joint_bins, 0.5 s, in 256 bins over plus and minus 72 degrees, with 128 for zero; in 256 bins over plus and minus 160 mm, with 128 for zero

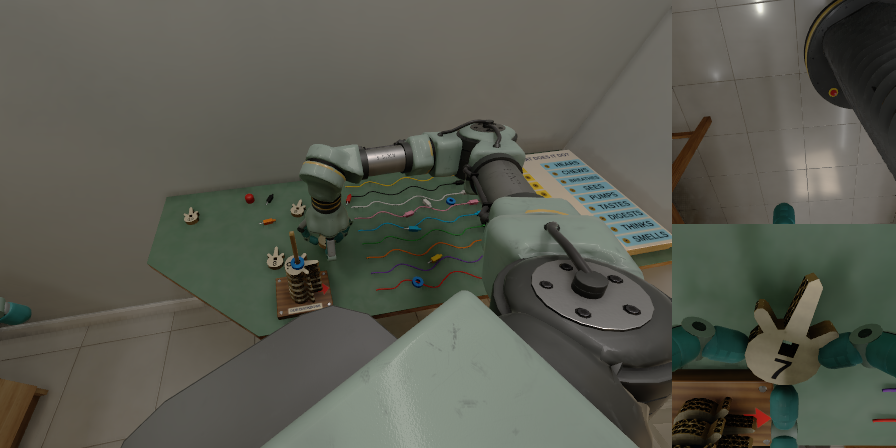R joints 69 52 -83 119 -139 106 -3, 415 -243 50, 0 1 -100, -81 -59 0, 37, tips 0 -31 134, 23 16 133, -17 10 130. L joints 125 54 -94 126 -101 120 -58, 348 240 340, 0 0 -100, 0 -100 0, 142, tips 0 82 147, 71 -41 147, -71 -41 147. Torso joints 328. Base. Head -34 50. Camera 89 -43 598, 53 -36 -77, -56 -83 0

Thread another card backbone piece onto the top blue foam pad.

144 127 138 132 137 152 154 40 128 128 128 128 128 128 128 128 128 128 128 128 128 128 128 128 255 128 128 128 128 128 128 128 128 128 128 128 128 128 128 128
